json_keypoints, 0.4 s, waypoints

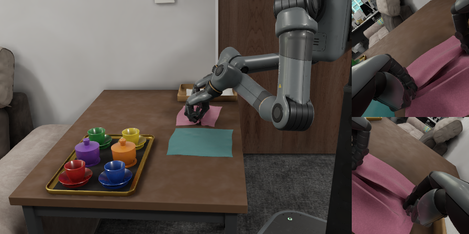R 494 37 15, -1 12 -99, 87 49 5, 0, tips 16 47 119, 24 50 124, 6 59 121, -13 41 61. L 428 173 15, 8 -7 -99, -92 -40 -5, 0, tips 17 -45 119, 24 -53 123, 6 -54 122, -13 -41 61. Base. Camera -337 1290 584, 57 -73 -38, -80 -60 -4
{"right": {"points": [495.2, 23.4, 133.9, 485.1, 32.4, 14.2, 502.5, 42.2, 15.2], "thumb": [15.8, 46.8, 119.4], "index": [23.7, 49.9, 123.6], "middle": [5.6, 59.2, 121.2], "ring": [-13.3, 40.6, 61.5]}, "left": {"points": [418.2, 181.6, 134.5, 418.7, 168.9, 14.8, 437.0, 176.9, 15.7], "thumb": [17.4, -44.9, 119.3], "index": [24.0, -52.7, 123.0], "middle": [5.6, -54.1, 121.5], "ring": [-13.3, -40.5, 60.9]}, "base": [0.0, 0.0, 0.000]}

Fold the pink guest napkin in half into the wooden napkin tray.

{"right": {"points": [496.6, 22.6, 130.4, 486.6, 31.4, 10.7, 504.0, 41.2, 11.6], "thumb": [20.3, 66.8, 109.6], "index": [22.7, 34.0, 117.1], "middle": [5.6, 52.0, 118.5], "ring": [-13.3, 41.6, 57.0]}, "left": {"points": [419.3, 182.4, 130.3, 419.6, 169.9, 10.5, 437.9, 177.9, 11.4], "thumb": [20.4, -63.9, 110.3], "index": [23.1, -39.3, 117.4], "middle": [5.6, -44.1, 117.5], "ring": [-13.2, -41.5, 57.9]}}
